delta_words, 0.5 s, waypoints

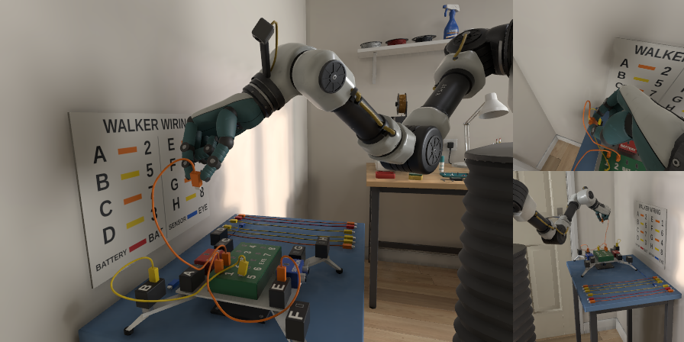R -86 67 428, -24 84 -50, -94 -6 34, 1, tips 15 35 124, 17 57 126, 7 45 63, -10 43 56, -22 42 51. Base. Camera 324, -1 16 99, 100 4 0

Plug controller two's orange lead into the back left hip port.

R left 27 down 105 away 55 tipnear 11 cw 5 tipleft 1 close 1t502508498i500492498m500499500r500499501l501500500 B500500500
